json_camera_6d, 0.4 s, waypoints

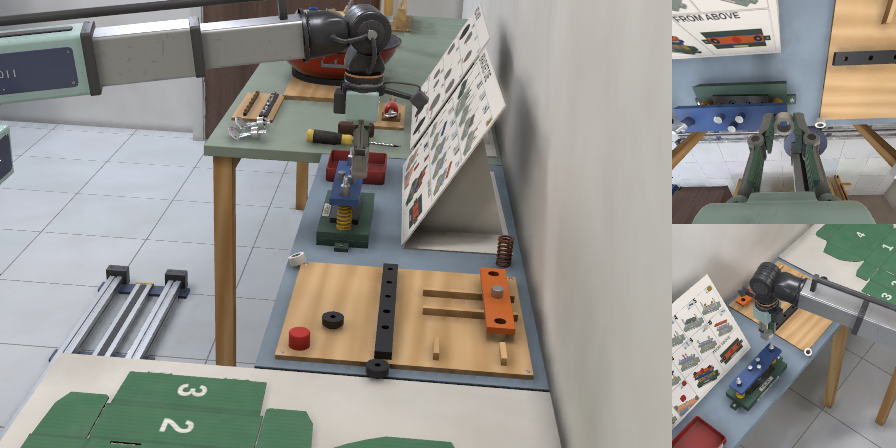R 40 -98 1604, -4 92 39, -8 39 -92, 24. Camera 1487, 4 -92 -39
{"arm": {"position": [0.040, -0.098, 1.604], "rotation": [0.996, 0.065, -0.064, -0.085, 0.388, -0.918], "gripper": 0.024}}

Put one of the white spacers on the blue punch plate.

{"arm": {"position": [0.018, -0.102, 1.621], "rotation": [0.996, 0.068, -0.063, -0.085, 0.391, -0.916], "gripper": 0.015}}
